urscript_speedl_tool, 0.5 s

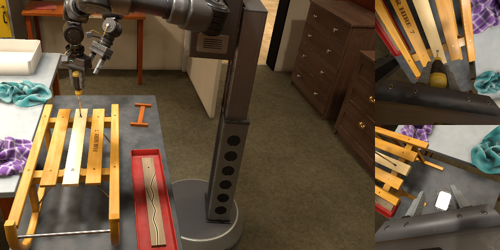R -382 717 1542, -40 82 -41, -72 0 70, 62. L -377 669 1290, 0 100 0, -92 0 38, 29. Base. Camera 1744, 5 54 84, 100 -8 0

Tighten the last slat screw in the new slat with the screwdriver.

speedl(in_tool([0.000, 0.000, 0.000, 0.00, 0.00, 0.00]), a=5) # right
rq_move(111) # right
speedl(in_tool([0.002, -0.003, 0.000, -0.01, 0.00, 2.16]), a=5) # left
rq_move(254) # left
set_base([0.000, 0.000, 0.000])
